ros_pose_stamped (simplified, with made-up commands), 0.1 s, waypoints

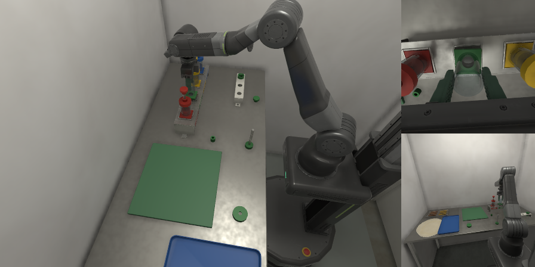R 629 -238 159, 0 0 -100, 2 -100 0, 43. Base. Camera 433 556 824, 12 -61 -78, -99 -17 -2
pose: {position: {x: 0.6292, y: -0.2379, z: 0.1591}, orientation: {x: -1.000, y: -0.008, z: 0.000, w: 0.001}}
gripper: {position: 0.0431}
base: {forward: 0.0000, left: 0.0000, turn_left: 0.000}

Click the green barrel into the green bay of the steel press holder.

pose: {position: {x: 0.6298, y: -0.2375, z: 0.1451}, orientation: {x: -0.999, y: -0.032, z: 0.001, w: 0.001}}
gripper: {position: 0.0332}
base: {forward: 0.0002, left: 0.0001, turn_left: 0.000}
